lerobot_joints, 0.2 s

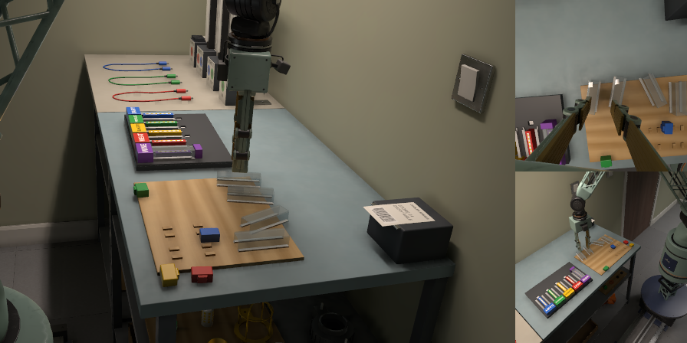R joints 28 35 110 1 34 57, 669 -333 950, 2 1 -100, -100 -8 -2, 51. Torso joints 113. Base. Camera -480 -344 1438, 91 -2 -41, 1 -100 9
{"j1.pos": 27.9, "j2.pos": 35.0, "j3.pos": 110.0, "j4.pos": 1.3, "j5.pos": 34.3, "j6.pos": 56.6, "grip.pos": 29, "t1.pos": 112.9, "forward.pos": 0.0, "left.pos": 0.0, "turn_left.pos": 0.0}

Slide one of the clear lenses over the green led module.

{"j1.pos": 30.2, "j2.pos": 35.0, "j3.pos": 111.6, "j4.pos": -0.2, "j5.pos": 33.5, "j6.pos": 56.5, "grip.pos": 29, "t1.pos": 112.9, "forward.pos": -0.1, "left.pos": -0.1, "turn_left.pos": 0.0}
